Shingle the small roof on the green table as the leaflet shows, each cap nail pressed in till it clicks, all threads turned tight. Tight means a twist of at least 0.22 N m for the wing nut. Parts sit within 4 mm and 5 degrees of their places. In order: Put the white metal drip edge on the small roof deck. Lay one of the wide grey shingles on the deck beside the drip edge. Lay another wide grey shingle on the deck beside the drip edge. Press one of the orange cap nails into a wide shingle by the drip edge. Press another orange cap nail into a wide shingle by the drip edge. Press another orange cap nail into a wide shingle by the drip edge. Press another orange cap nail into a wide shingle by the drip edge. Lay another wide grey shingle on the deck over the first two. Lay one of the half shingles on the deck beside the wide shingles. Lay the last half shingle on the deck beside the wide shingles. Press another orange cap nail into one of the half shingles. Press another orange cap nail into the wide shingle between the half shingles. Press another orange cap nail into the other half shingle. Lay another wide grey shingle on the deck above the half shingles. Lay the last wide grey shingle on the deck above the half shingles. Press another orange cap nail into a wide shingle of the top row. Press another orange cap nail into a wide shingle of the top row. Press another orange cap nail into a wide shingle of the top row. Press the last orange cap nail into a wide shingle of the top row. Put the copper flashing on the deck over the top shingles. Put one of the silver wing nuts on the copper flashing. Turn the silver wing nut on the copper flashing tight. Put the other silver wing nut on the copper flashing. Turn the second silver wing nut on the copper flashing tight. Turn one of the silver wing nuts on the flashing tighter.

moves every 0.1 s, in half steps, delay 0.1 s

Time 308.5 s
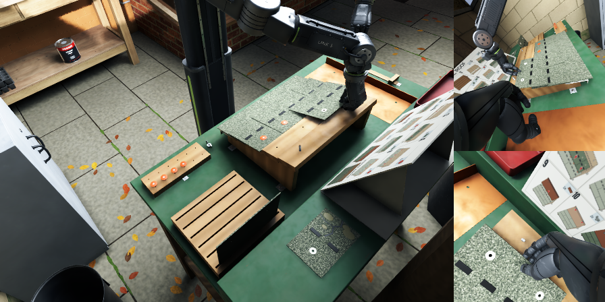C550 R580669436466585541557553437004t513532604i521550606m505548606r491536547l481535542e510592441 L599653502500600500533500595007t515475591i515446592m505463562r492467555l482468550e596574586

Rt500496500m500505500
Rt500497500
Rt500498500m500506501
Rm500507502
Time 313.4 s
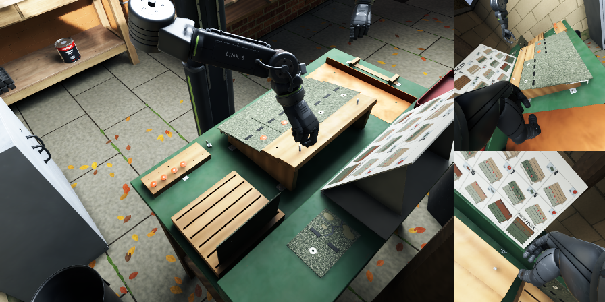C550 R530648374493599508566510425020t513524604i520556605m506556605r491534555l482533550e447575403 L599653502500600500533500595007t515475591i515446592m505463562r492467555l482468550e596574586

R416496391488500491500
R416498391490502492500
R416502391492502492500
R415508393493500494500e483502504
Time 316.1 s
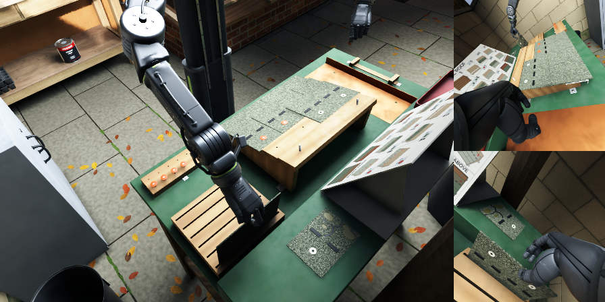C550 R500660333498600502566503425020t513524604i520556605m506556605r491534555l482533550e447585406 L599653501500600500533500595007t515475591i515446592m505463562r492467555l482468550e596574586

R502526500t500502500i500497500m500498500
R500518502502500502500t500505500i500495500m500495500
Ri500495500
R497504503t500504500i500494500m500495500
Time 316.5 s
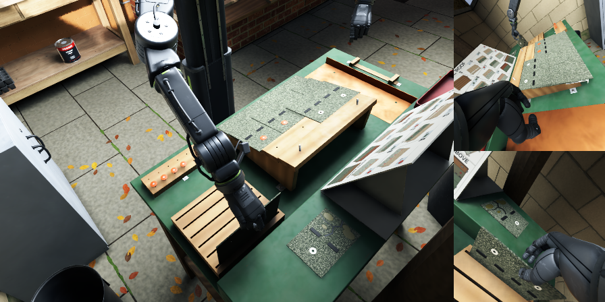C550 R500664333497600504566505425012t513527604i520551605m506552605r491534555l482533550e452588407 L599653501500600500533500595007t515475591i515446592m505463562r492467555l482468550e596574586

Rt500504500i500494500m500495500
Rt500504500i500494500m500495500
Rt500504500i499494500m500495500
Rt500504500i499495500m500495500
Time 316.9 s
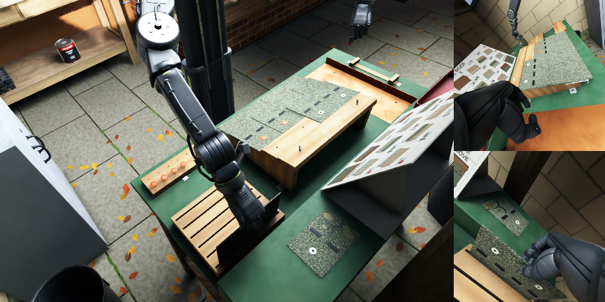C550 R500665333497600504566505425002t513531604i520545606m506547605r491534555l482533550e452589407 L599653501500600500533500595007t515475591i515446592m505463562r492467555l482468550e596574586

Rt500502500i499498499
R498490502t501513495i498492497m499495497r500500499
R498478502t503526487i497487494m498490494r500500497l501500498
R500458500t505534479i495482491m498486490
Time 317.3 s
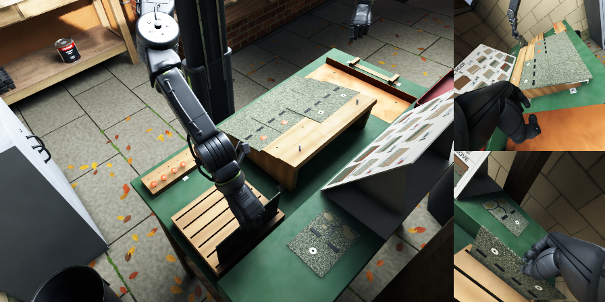C550 R500663333496600504566505425000t513533604i522543606m504544605r491534553l482533549e451588406 L599653501500600500533500595007t515475591i515446592m505463562r492467555l482468550e596574586

R499440504t505532480
R498420520t504533481i492482491m500485491r500500498l501500498
R493410539498500498500t504532481i493481490r500500498e418428492
R488404563497500497500r500500498l500500498e400422500
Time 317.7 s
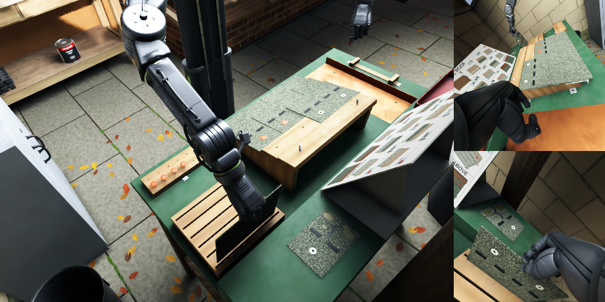C550 R500652335497600503566505425000t513534604i521543606m506544605r492534551l483533547e442579404 L599653501500600500533500595007t515475591i515446592m505463562r492467555l482468550e596574586

R486400583497500495500e393426511
R487402593497500495500r500500498l500500498
R494410599499500496500
R512430603
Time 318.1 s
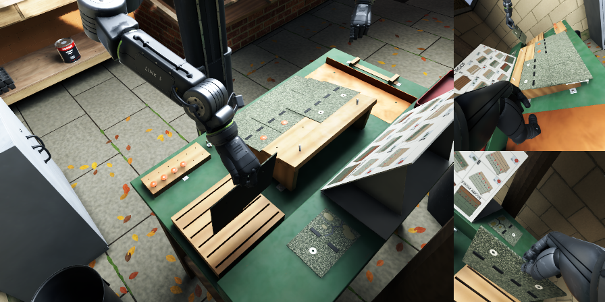C550 R498635351499600500565500424000t513534604i520543606m506544605r492534549l482533545e424568407 L599653502500600500533500595007t515475591i515446592m505463562r492467555l482468550e596574586

R533450608r500501498l500501499
R553472612504500501500
R566484615505500503500
R574494619e536500486
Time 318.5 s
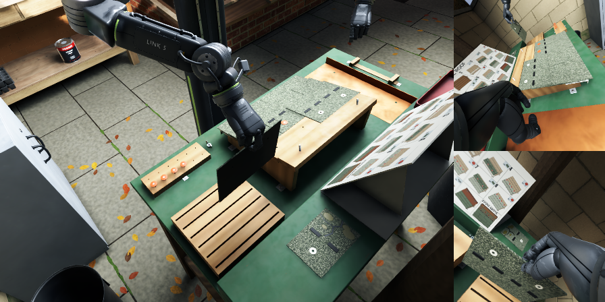C550 R505630367499600501565501424000t513534604i520543606m506544605r492535548l482534544e421567408 L599653501500600500533500595007t515475591i515446592m505463562r492467555l482468550e596574586

R576496619507498504500e547498482
R572498617507498506500t505532481r500501499l500501499e558500480
R569500614509500506500e568506480
R558510605514500511500e574506482
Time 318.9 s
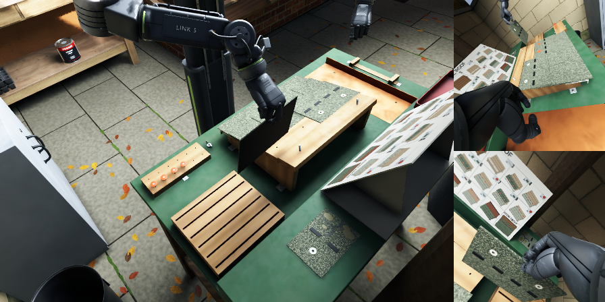C550 R518630386496600504565506424000t513534604i520543606m506544605r492535547l482535543e430567405 L599653501500600500533500595007t515475591i515446592m505463562r492467555l482468550e596574586

R548520595521500517500e575508484
R537532582528500523500e579506487
R528540574533500528500
R523544569535500528500
